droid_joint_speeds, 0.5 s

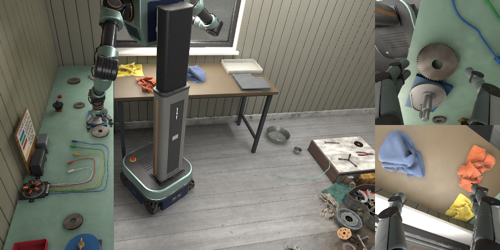R joints -13 52 122 51 -98 -65, 351 -379 271, 0 0 -100, 0 100 0, 126, tips 0 -75 146, 12 74 147, -12 74 147. L joints -61 33 107 21 -38 -85, 70 377 47, 11 -1 -99, 17 99 1, 110, tips 0 64 145, 12 -63 147, -12 -63 147. Torso joints 821. Base. Camera -1186 949 1123, 55 -57 -61, -67 -74 8

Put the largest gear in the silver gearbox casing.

[0.00, 0.00, 0.00, 0.00, 0.00, 0.00, 0.00, 0.000, 0.000, 0.000, 0.000, 0.000, 0.000, 0.000, 0.000, 0.000, 0.17, -0.12, -0.19, 0.10, -0.07, -0.22, 0.12, 0.000, 0.000, 0.000, 0.000, 0.000, 0.000, 0.000, 0.000, 0.000, 0.000, 0.000, 0.000, 0.000]
